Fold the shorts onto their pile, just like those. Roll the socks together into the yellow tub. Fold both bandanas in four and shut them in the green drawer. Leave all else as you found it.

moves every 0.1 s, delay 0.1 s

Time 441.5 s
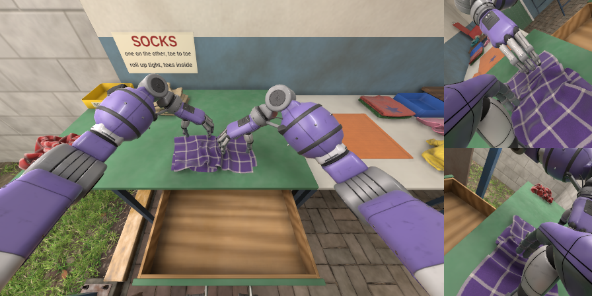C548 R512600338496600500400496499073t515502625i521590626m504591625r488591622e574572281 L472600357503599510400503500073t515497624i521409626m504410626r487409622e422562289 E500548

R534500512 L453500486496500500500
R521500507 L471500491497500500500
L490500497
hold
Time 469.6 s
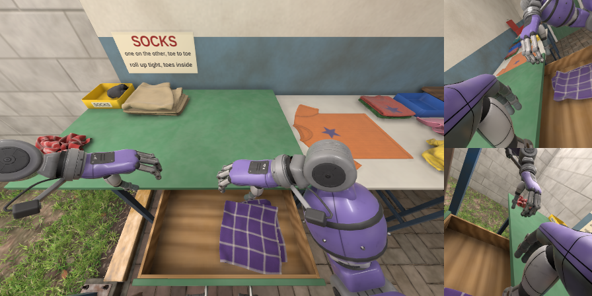C548 R508591294480598507408478532051t515514625i521580625m504580626r487581622e568601242 L444589301523597512414526456052t515486624i521420626m504420626r487420622e371527228 E500548

R527482532501509502500 L464484513499487502500
R529483534501509502500 L462487515499487502500e501489488
R528484533501509502500 L464489514499488502500e501492490
R517490521501506501500 L477493508499493501500
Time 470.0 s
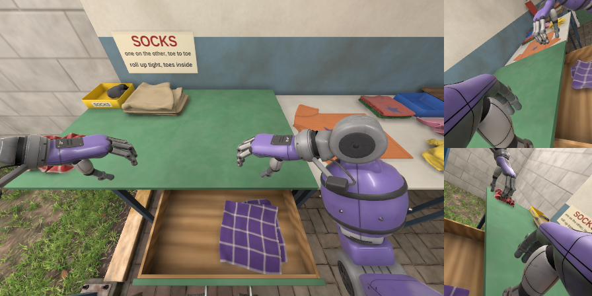C548 R520582308478597511414475545051t515514625i521580625m504580626r487581622e572597251 L427582306518597514424522439052t515486624i521420626m504420626r487420622e371519222 E500548

R506497507 L492498502
hold
hold
L489501503501494500500
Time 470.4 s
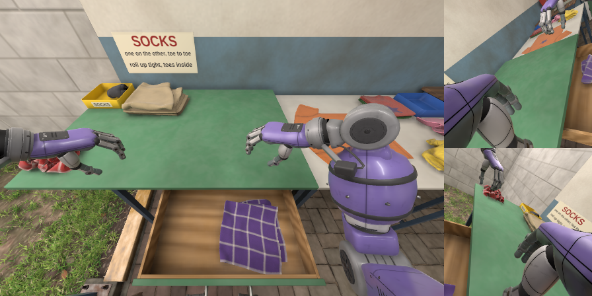C548 R525580314477597513417474549051t515514625i521580625m504580626r487581622e574595253 L421580309516598514428521434052t515486624i521420626m504420626r487420622e372518221 E500548

R500500500 L478502507502488499500
L473503507503486499500
L474503506503486499500
L474503506502486499500
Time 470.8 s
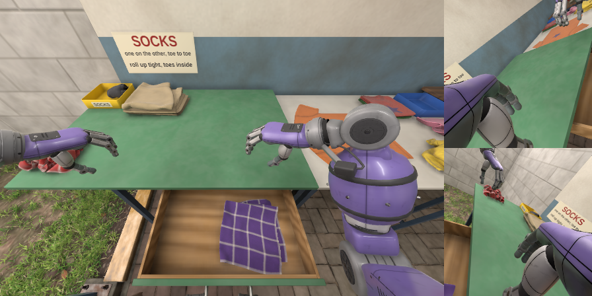C548 R525580314478597513417474549051t515514625i521580625m504580626r487581622e574595253 L414581311515597518438524426052t515486624i521420626m504420626r487420622e372515219 E500548

L475503506502486498500
L476504505503486498500
L476504504503486499500
L477505502502487499500
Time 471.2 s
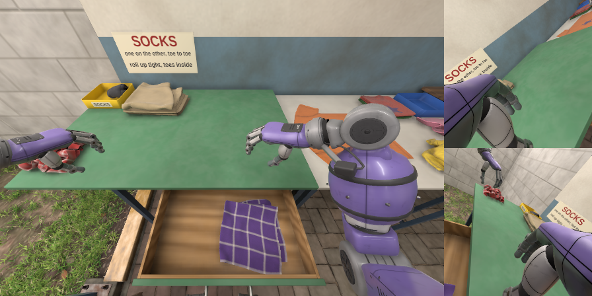C548 R525580314478597513417474549051t515514625i521580625m504580626r487581622e574595253 L403582314513596525456528415052t515486624i521420626m504420626r487420622e373513216 E500548

L478506501502487499500
L479505501503487499500
L478506500504487500500
L479507499504487501500
